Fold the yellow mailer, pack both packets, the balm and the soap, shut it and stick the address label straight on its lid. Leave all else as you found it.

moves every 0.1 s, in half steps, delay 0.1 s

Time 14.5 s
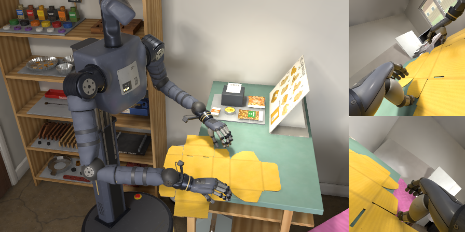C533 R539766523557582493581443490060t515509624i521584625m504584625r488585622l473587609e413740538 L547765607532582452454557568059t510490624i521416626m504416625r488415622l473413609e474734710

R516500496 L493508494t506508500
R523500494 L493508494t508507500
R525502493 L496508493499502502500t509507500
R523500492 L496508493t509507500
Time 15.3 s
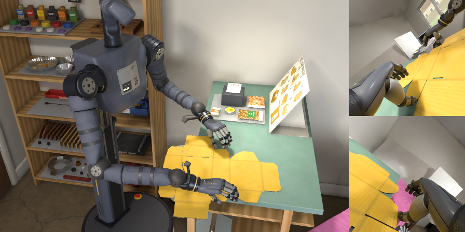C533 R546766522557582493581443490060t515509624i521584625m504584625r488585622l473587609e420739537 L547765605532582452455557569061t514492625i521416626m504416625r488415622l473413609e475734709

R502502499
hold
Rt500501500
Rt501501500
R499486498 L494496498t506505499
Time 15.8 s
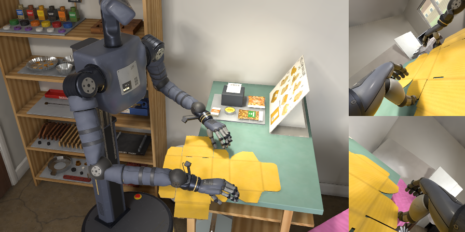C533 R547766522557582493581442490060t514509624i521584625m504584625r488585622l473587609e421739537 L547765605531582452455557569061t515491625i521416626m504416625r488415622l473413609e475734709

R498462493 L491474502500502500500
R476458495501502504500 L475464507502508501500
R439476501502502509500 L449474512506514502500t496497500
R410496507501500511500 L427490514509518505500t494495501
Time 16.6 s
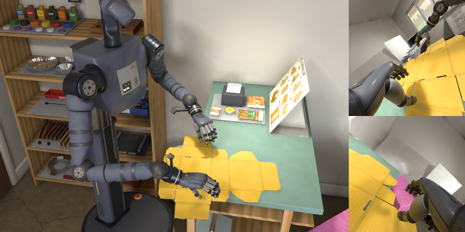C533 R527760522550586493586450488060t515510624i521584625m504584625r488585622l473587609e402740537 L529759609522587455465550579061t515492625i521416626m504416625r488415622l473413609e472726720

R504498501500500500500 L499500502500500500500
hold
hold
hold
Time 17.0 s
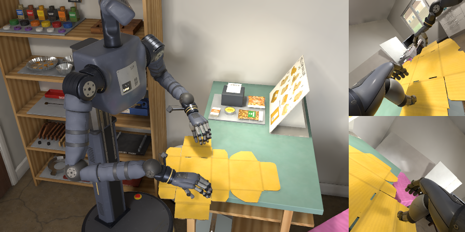C533 R520760523547588494587453487060t515510624i521584625m504584625r488585622l473587609e398740537 L523759609518588456469547582060t515491625i521416626m504416625r488415622l473413609e472725721

hold
R506474500 L506474500
R519450499 L519452499
R525440499 L525442499
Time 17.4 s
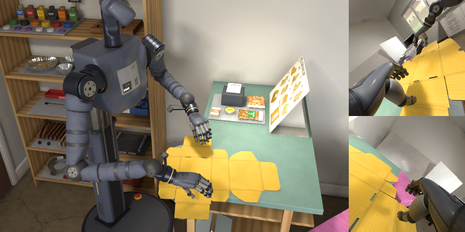C533 R521758523547588494587453487060t515510624i521584625m504584625r488585622l473587609e399740536 L523757609518588456469547582060t515491625i521416626m504416625r488415622l473413609e473725721

R523448499 L523446499
R513468498 L515466498
R502488499
L498498499
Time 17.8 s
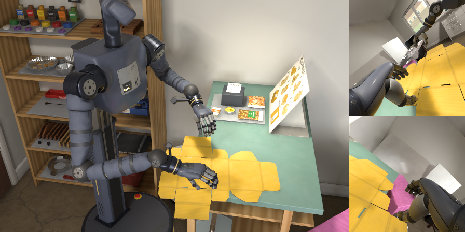C533 R525748522547588494587453488060t515510624i521584625m504584625r488585622l473587609e405739534 L528747609518588456469547582060t515491625i521416626m504416625r488415622l473413609e478724721

hold
hold
hold
hold
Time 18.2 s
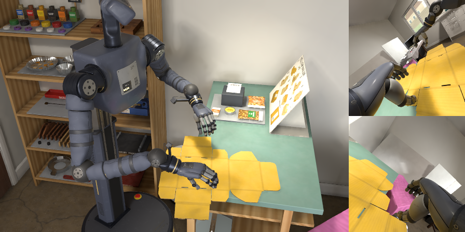C533 R525747522547588494587453487060t515510624i521584625m504584625r488585622l473587609e405739534 L527747609518588456469548582060t515491625i521416626m504416625r488415622l473413609e478724721

L500500500
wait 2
B500500498
B500500492
B500500483
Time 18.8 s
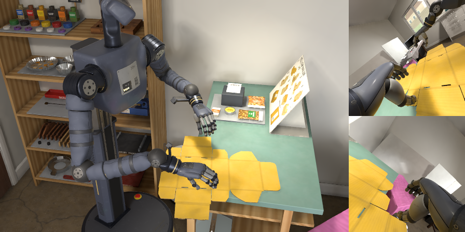C533 R525748522547588494587453487060t515510624i521584625m504584625r488585622l473587609e405739534 L528747608518588456469548582060t515491625i521416626m504416625r488415622l473413609e478724721

R500500500 B500500474
L501500498 B500500466
R499500498 B500500459
L498500498 B500500452
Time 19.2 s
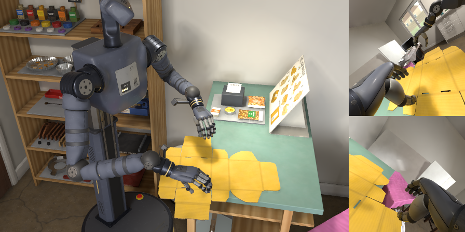C533 R517748515546588490586453481060t515510624i521584625m504584625r488585622l473587609e398739535 L526747601515588455475548584060t515491625i521416626m504416625r488415622l473413609e485724717

B500500445
R498500500 B500500438
B500500432
R498500500 B500500428
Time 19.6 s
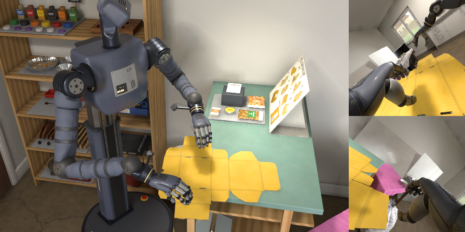C533 R497748501544588483582453467060t515510624i521584625m504584625r488585622l473587609e383739540 L520747584508588453489548587060t515491625i521416626m504416625r488415622l473413609e498725705

B500500425
B500500421
L500500498 B500500419
B500500418
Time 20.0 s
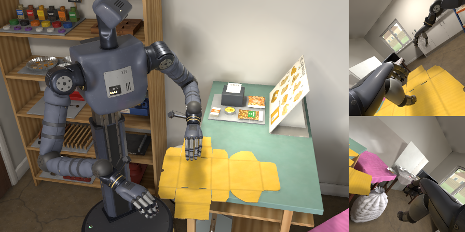C533 R467748487539588474573453450060t515510624i521584625m504584625r488585622l473587609e364739551 L508747563497588453509548588060t515491625i521416626m504416625r488415622l473413609e514725686

B500500417
B500500417
B500500419
B500500422
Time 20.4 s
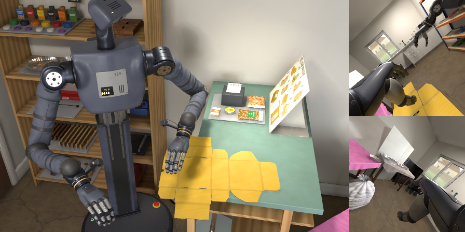C533 R430748480531588465558453433060t515510624i521584625m504584625r488585622l473587609e347739568 L489747543485588455530548583060t515491625i521416626m504416625r488415622l473413609e525725661

B500500425
B500500429
B500500434
L501500502 B500500439
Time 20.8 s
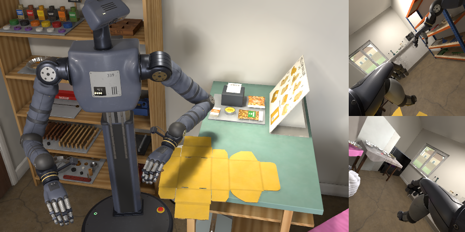C533 R397748482523588459541453422060t515510624i521584625m504584625r488585622l473587609e335739586 L468747530475588459548547574060t515491625i521416626m504416625r488415622l473413609e530725636

B500500446
B500500453
B500500461
R503500500 B500500468
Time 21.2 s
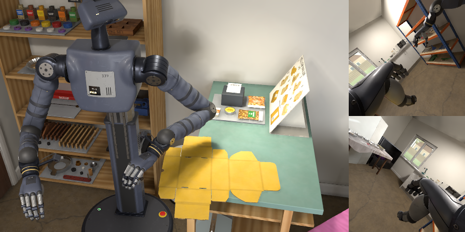C533 R373748488515588455528453416060t515510624i521584625m504584625r488585622l473587609e330739601 L451747524469588464560548565060t515491625i521416626m504416625r488415622l473413609e530725618

L502500501 B500500476
B500500485
R501498498
B506500499
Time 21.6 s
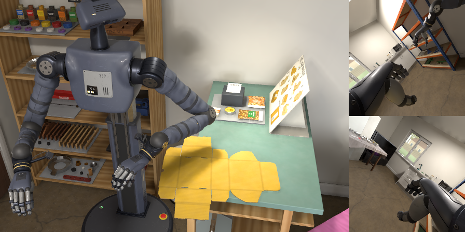C533 R363748493512588454521453414060t515510624i521584625m504584625r488585622l473587609e328739608 L443747522466588467564547560060t515491625i521416626m504416625r488415622l473413609e529725610

R503500500 L503500500 B516500500
B529500500
B541500501
B550500501
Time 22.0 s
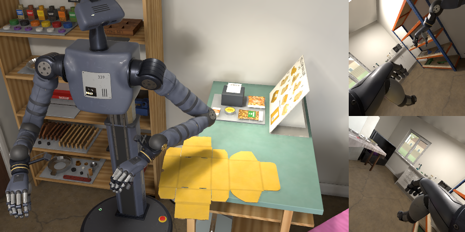C533 R362747487511588454521452415060t515510624i521584625m504584625r488585622l473587609e327739602 L442747517466588466565548559060t515491625i521416626m504416625r488415622l473413609e528724604

B557500500
B562500500
B564500500
L498500499 B563500500
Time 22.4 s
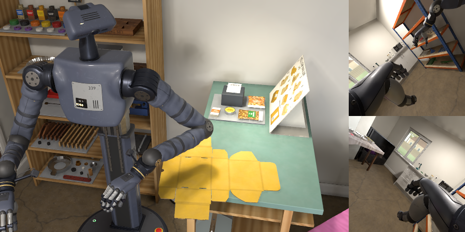C533 R357747463512588454521453414060t515510624i521584625m504584625r488585622l473587609e322739578 L437747492466588466565548560060t515491625i521416626m504416625r488415622l473413609e523724580

B560500499
B554500499
B546500500
B536500500
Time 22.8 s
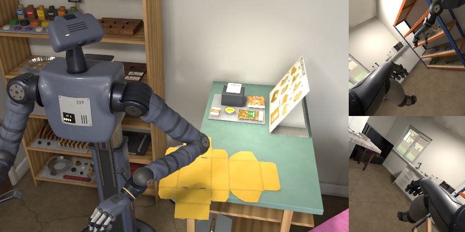C533 R351748437512588455521453414060t515510624i521584625m504584625r488585622l473587609e317739553 L432747466466588467565547560060t515491625i521416626m504416625r488415622l473413609e518725555

B524500500
B511500500
B502500502
B499500507
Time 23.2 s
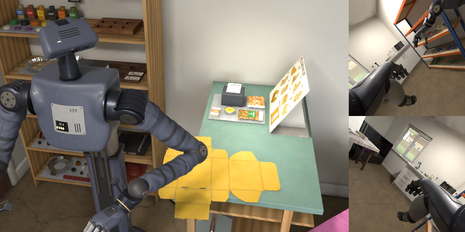C533 R348748425512588455521453414060t515510624i521584625m504584625r488585622l473587609e314739542 L429747455466588467565547560060t515491625i521416626m504416625r488415622l473413609e516725544

B499500513
B500500519
B500500525
R501500498 L501500498 B500500531
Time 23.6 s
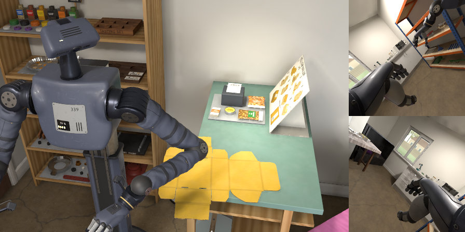C533 R352747425513588454523453415060t515510624i521584625m504584625r488585622l473587609e315739539 L432747457467588466563548561060t515491625i521416626m504416625r488415622l473413609e516725548

B500500536
B500500540
L501500501 B500500545
B500500551
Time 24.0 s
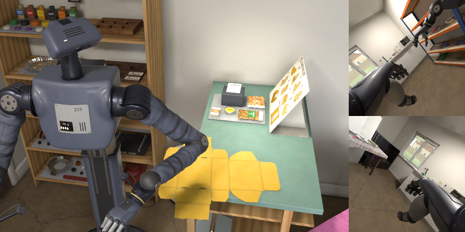C533 R368747420518588456533453418060t515510624i521584625m504584625r488585622l473587609e318739529 L444747460471588462556548568060t515491625i521416626m504416625r488415622l473413609e517724559

R501500499 B500500556
B500500560
B500500564
B500500568
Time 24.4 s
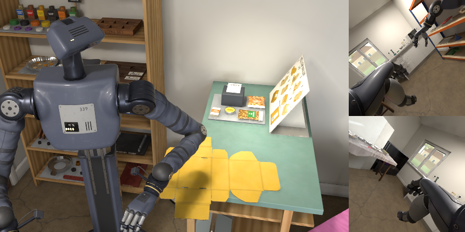C533 R392748415525588460546453425060t515510624i521584625m504584625r488585622l473587609e325739515 L460747468478588458544548576060t515491625i521416626m504416625r488415622l473413609e516724577

B500500571
R501500502 B500500574
L501500502 B500500577
B500500579
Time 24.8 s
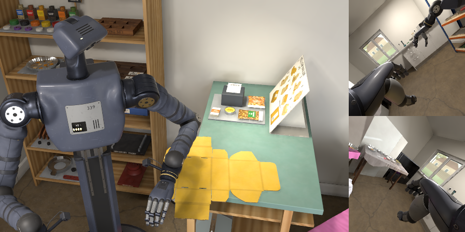C533 R424748415533588466561453436060t515510624i521584625m504584625r488585622l473587609e337739498 L479747481487588454527548584060t515491625i521416626m504416625r488415622l473413609e510724600

B500500581
B500500583
B500500585
B500500586
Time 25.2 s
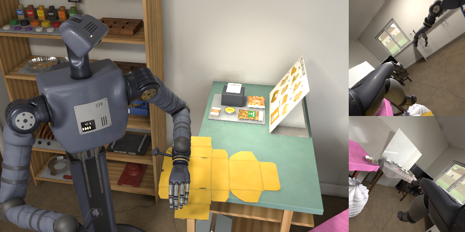C533 R459748423540588475574453453060t515510624i521584625m504584625r488585622l473587609e354739483 L497747501498588452505548588060t515491625i521416626m504416625r488415622l473413609e498724624

B500500587
B500500587
B500500586
B500500585
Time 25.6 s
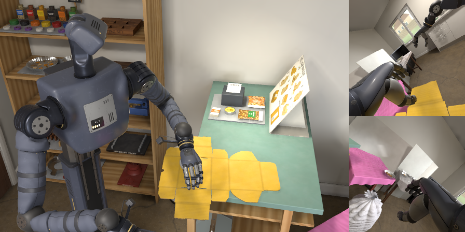C533 R493748441545588486584453473060t515510624i521584625m504584625r488585622l473587609e376739472 L509747526511588454483548586060t515491625i521416626m504416625r488415622l473413609e479724645

B500500584
B500500583
B500500581
B500500579
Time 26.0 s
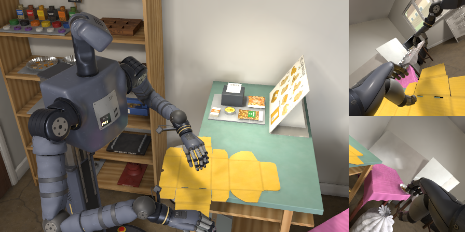C533 R518748463547588497588453493060t515510624i521584625m504584625r488585622l473587609e400739467 L515747549521588457464548580060t515491625i521416626m504416625r488415622l473413609e456724660

B500500576
B500500573
B500500569
B500500566
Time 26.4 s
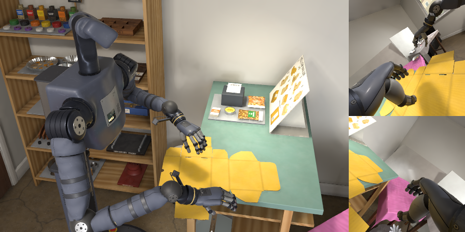C533 R539748495546588509587453516060t515510624i521584625m504584625r488585622l473587609e422739468 L514747578531588464444548568060t515491625i521416626m504416625r488415622l473413609e432724669

B500500562
B500500557
B500500553
L501500499 B500500548
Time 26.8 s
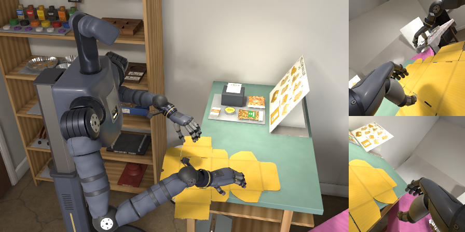C533 R550748521544588517582453532060t515510624i521584625m504584625r488585622l473587609e439739472 L509747597538588471432548556060t515491625i521416626m504416625r488415622l473413609e411724671

R500500497 B500500543
B500500538
B500500533
B500500527
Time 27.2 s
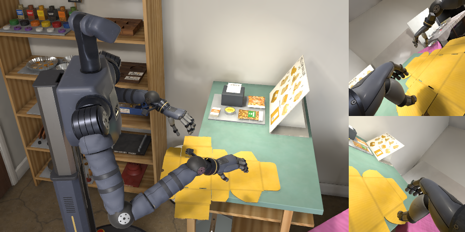C533 R554748540541588523577453543060t515510624i521584625m504584625r488585622l473587609e451739477 L504747611541588476425548547060t515491625i521416626m504416625r488415622l473413609e396724671

B500500521
B500500516
R501500497 L501500497 B500500510
B500500505
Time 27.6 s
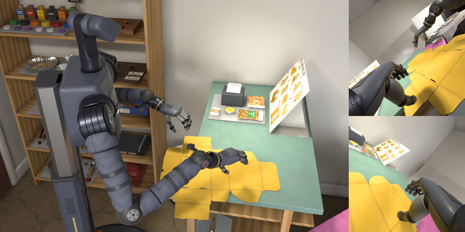C533 R555748550539588526574453548060t515510624i521584625m504584625r488585622l473587609e457739480 L500747617543588479422548541060t515491625i521416626m504416625r488415622l473413609e389724670

R499500498
hold
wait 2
E494500
E472501
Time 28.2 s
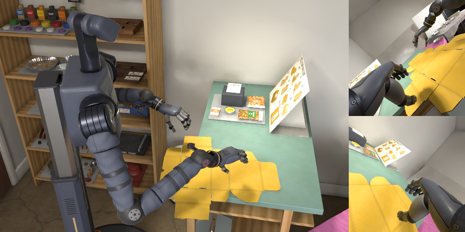C533 R555748551539588526574453549060t515510624i521584625m504584625r488585622l473587609e457739480 L500747618543588479422548541060t515491625i521416626m504416625r488415622l473413609e388724669

E440501
E406502
E381502
E370502
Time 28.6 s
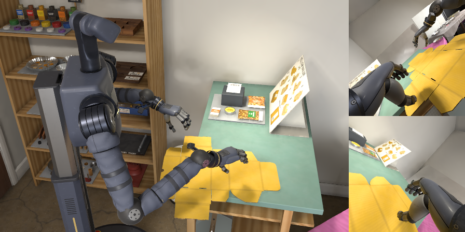C533 R555748551539588526574453548060t515510624i521584625m504584625r488585622l473587609e457739480 L500747618543588479422548541060t515491625i521416626m504416625r488415622l473413609e388724669

E374502
E395502
E429501
hold
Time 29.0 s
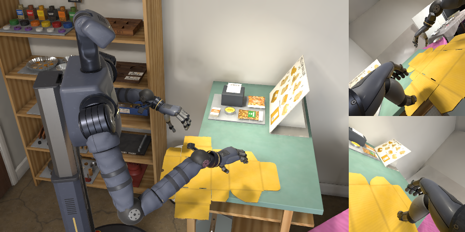C533 R555748551539588526574453548060t515510624i521584625m504584625r488585622l473587609e457739480 L500747617543588479422548541060t515491625i521416626m504416625r488415622l473413609e388724669

hold
hold
hold
hold
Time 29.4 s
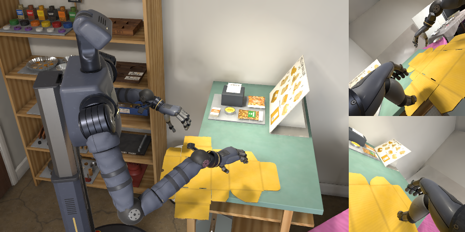C533 R555748551539588526574453548060t515510624i521584625m504584625r488585622l473587609e457739480 L500747617543588479422548541060t515491625i521416626m504416625r488415622l473413609e388724669

hold
R492500497 L502502500
R458506484498496502500 L508514497501496504500
R419512470497492504500 L515526494503494508500
R400516462497490504500 L517532492503492510500
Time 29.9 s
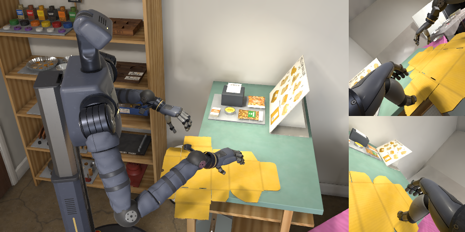C533 R549749549538589526573454550060t515510624i521584625m504584625r488585622l473587609e455739478 L501749617541589480420546540060t515491625i521416626m504416625r488415622l473413609e389726668

R398514461497490504500 L517532494505492511500
R398514463497490504500 L515534494503494508500
R400516466497490506500 L513532496501496504500
R400516464495490505500 L508532497502498502500
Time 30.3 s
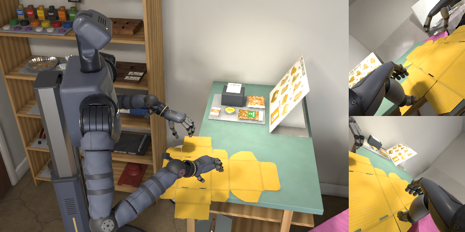C533 R526752541534590527570457556060t515510624i521584625m504584625r488585622l473587609e437734463 L505757616536592484416539537060t515491625i521416626m504416625r488415622l473413609e393732661

R398516461495492505500 L505530495502500502500
R398516463497492504500 L505528495
R404518466497490504500 L505526497
R425534475497492504500 L504522499
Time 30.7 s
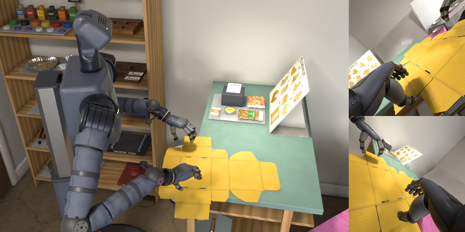C533 R504755533530592527568460562060t515510624i521584625m504584625r488585622l473587609e420722450 L506763615535593485415538537060t515491625i521416626m504416625r488415622l473413609e394734659

R452552485497494504500 L502522498
R478560495 L503520496
R498554502 L502520498
R504534503
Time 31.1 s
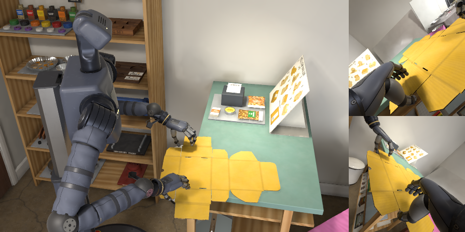C533 R495766531527593526566462565060t515510624i521584625m504584625r488585622l473587609e412715445 L506768615535593485415538537060t515491625i521416626m504416625r488415622l473413609e394735658

L500504500
hold
hold
hold
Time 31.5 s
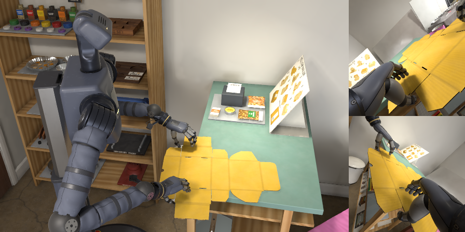C533 R495769531527593526566462565060t515510624i521584625m504584625r488585622l473587609e412716447 L506769615535593485415538537060t515491625i521416626m504416625r488415622l473413609e395735658

hold
hold
L498498502
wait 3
R511500508 L507500491500502500500
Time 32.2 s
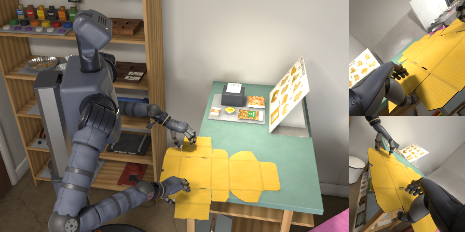C533 R495769531527593526566462565060t515510624i521584625m504584625r488585622l473587609e412716447 L506769615535593485415538537060t515491625i521416626m504416625r488415622l473413609e394735658

R520500515500502500500 L515500482
R523500509500504500500 L517500482500502502500
R520500499500504500500 L512500488
R521500493500506500500t500501500 L508500489500502500500t501499500
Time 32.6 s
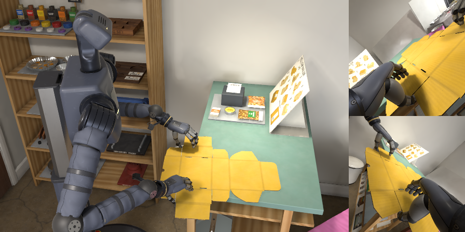C533 R499769533527593526567463564061t515509624i521584625m504584625r488585622l473587609e414720449 L509769612534593485415537538061t514492625i521416626m504416625r488415622l473413609e397736656

R524498489500508500500 L508500489
R526498489500508500500 L510498489t502498500
R526500489500508500500 L512500490500502500500t503498500
R521502491500508500500t502502500 L509500491
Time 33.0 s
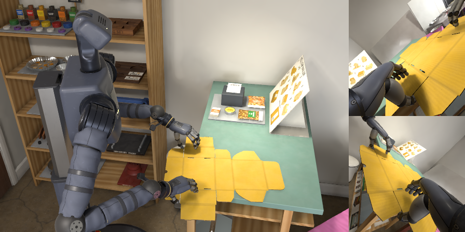C533 R504769530528593524570463561061t514508624i521584625m504584625r488585622l473587609e416722450 L510769610534593485416537539061t513492625i521416626m504416625r488415622l473413609e400738655

R515500494 L505500495
R508498497500504500500 L503500496t503498500
R506500499t503503501
L500500498t503498500
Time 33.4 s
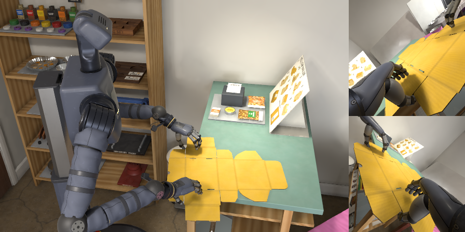C533 R507769529529593523572463558061t514508624i521584625m504584625r488585622l473587609e416723452 L512769609534593484416537540060t514491624i521416626m504416625r488415622l473413609e402738654

Lt504499500
Rt503504500
hold
R500494500t503499500i500506500m500506500r500505500l500502500 L498496500t504498500
